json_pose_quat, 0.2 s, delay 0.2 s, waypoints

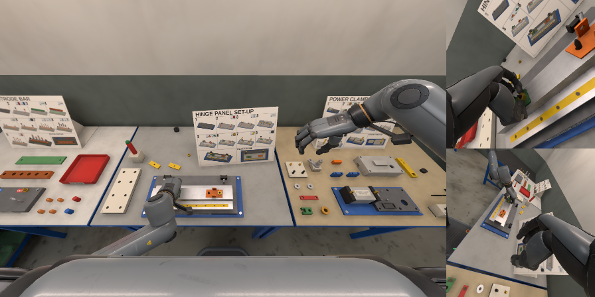R 418 -285 331, 0 1 -100, 18 98 0, 38, tips 17 20 123, 26 74 125, 6 74 124, -15 73 121. L 375 209 77, 8 20 -98, -100 1 -8, 5, tips 17 -30 107, 25 -58 109, 6 -44 68, -13 -41 61. Base. Head 0 52. Camera 125 0 715, 62 0 -79, 0 -100 0
{"right": {"position": [0.418, -0.285, 0.331], "rotation": [0.001, -0.093, -0.996, -0.003], "gripper": 0.038, "thumb": [0.017, 0.020, 0.123], "index": [0.026, 0.074, 0.125], "middle": [0.006, 0.074, 0.124], "ring": [-0.015, 0.073, 0.121]}, "left": {"position": [0.375, 0.209, 0.077], "rotation": [0.100, -0.702, 0.704, 0.041], "gripper": 0.005, "thumb": [0.017, -0.030, 0.107], "index": [0.025, -0.058, 0.109], "middle": [0.006, -0.044, 0.068], "ring": [-0.013, -0.041, 0.061]}, "base": [0.000, 0.000, 0.000], "head": [0.000, 0.909]}

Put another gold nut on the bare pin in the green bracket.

{"right": {"gripper": 0.037, "index": [0.026, 0.075, 0.124], "ring": [-0.015, 0.074, 0.121]}, "left": {"position": [0.375, 0.209, 0.076], "rotation": [0.098, -0.705, 0.701, 0.044], "gripper": 0.006, "thumb": [0.017, -0.028, 0.107], "index": [0.025, -0.059, 0.109], "ring": [-0.013, -0.041, 0.060]}}
